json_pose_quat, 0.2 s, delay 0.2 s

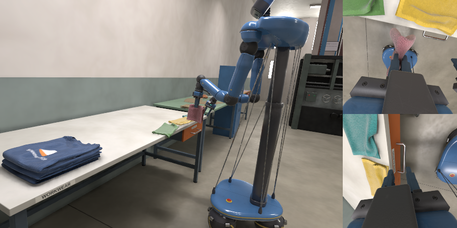R 458 -178 876, 38 3 -92, -91 -17 -38, 32. L 456 90 985, 9 -1 -100, 1 -100 1, 9. Base. Camera -183 1731 1266, 46 -86 -20, -87 -48 7
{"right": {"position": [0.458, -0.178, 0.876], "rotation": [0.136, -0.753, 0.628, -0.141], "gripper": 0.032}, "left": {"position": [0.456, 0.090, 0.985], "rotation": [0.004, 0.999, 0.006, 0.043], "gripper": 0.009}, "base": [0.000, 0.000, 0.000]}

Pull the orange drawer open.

{"right": {"position": [0.470, -0.151, 0.830], "rotation": [0.224, -0.689, 0.651, -0.226]}, "left": {"position": [0.433, 0.153, 0.975], "rotation": [0.000, 0.999, 0.003, 0.048], "gripper": 0.005}}
